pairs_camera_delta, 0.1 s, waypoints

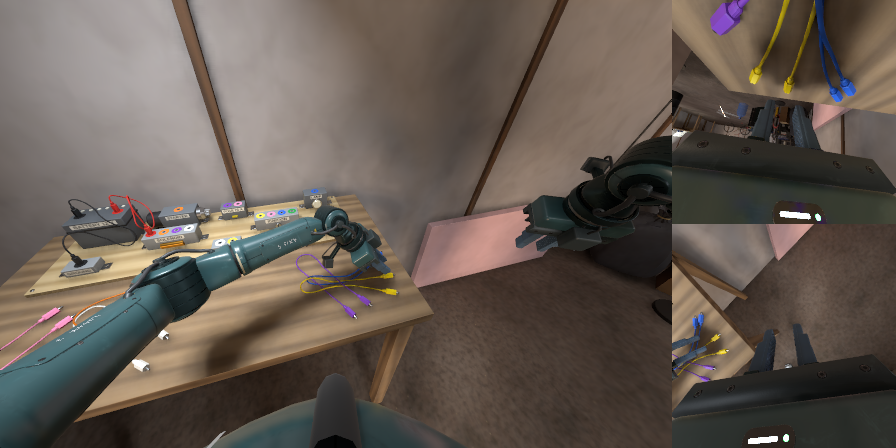R 383 37 437, 11 46 88, 97 16 -20, 26. L 126 107 597, 66 55 51, -10 -61 79, 26. Base. Head 0 38. Camera 513, 0 -79 -62

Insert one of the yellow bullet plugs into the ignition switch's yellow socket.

R: position x=-1 y=+0 z=+0 | L: position x=+7 y=+11 z=+11 rotation rx=+0.4 ry=-0.6 rz=-5.2 | base forward=+0 left=+0 turn_left=+0.0 | head pan=+0.7 tilt=-0.2
